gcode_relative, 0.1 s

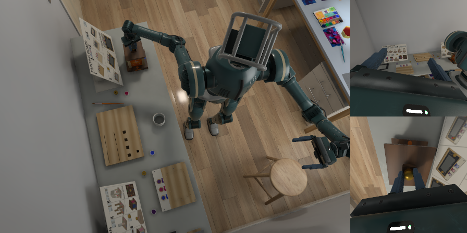R -385 -498 179, -1 0 -100, 33 -94 0, 25. L 503 140 577, -9 -99 -7, -97 11 -24, 110. Base. Camera 561 -428 1571, -29 8 -95, 18 98 3

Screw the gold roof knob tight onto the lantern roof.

T1 G91 G1 X0.0 Y0.0 Z0.0 A0.0 B0.0 C-8.1 S20.3
